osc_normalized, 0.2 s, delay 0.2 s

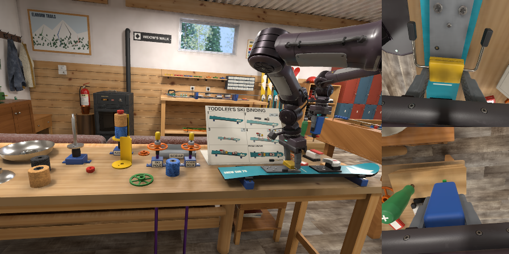R 609 -463 169, -1 1 -100, -31 -95 0, 42. L 433 -5 78, -8 -23 -97, 94 -34 0, 51. Base. Camera -4 725 385, 85 -46 -24, -46 -89 6

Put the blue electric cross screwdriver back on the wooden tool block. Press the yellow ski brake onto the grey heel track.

[-0.002, 0.001, 0.001, 0.000, 0.000, 0.000, 0.42, -0.001, 0.005, -0.032, 0.000, 0.000, 0.000, 0.25, 0.000, 0.000, 0.000]
